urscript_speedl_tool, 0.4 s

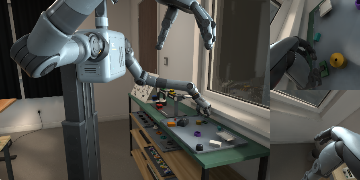R 116 -9 473, 0 100 0, 91 0 -42, 96, tips 17 -13 122, 29 106 123, 6 107 125, -18 107 121. L 465 468 1240, 15 99 8, -62 3 78, 9, tips 17 -28 108, 26 -65 109, 6 -44 75, -13 -40 67. Base. Camera 515, 0 21 98, 100 2 0

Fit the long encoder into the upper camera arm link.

speedl(in_tool([0.000, 0.000, 0.000, 0.00, 0.00, 0.00]), a=5) # right
rq_move(0) # right
set_thumb([0.000, 0.000, 0.000]) # right
set_index([0.000, 0.000, 0.000]) # right
set_middle([0.000, 0.000, 0.000]) # right
set_ring([0.000, 0.000, 0.000]) # right
speedl(in_tool([-0.004, 0.000, 0.081, 0.00, 0.00, 0.00]), a=5) # left
rq_move(230) # left
set_thumb([0.000, 0.000, 0.000]) # left
set_index([0.000, 0.000, 0.000]) # left
set_middle([0.000, 0.000, 0.000]) # left
set_ring([0.000, 0.000, 0.000]) # left
set_base([0.000, 0.000, 0.000])
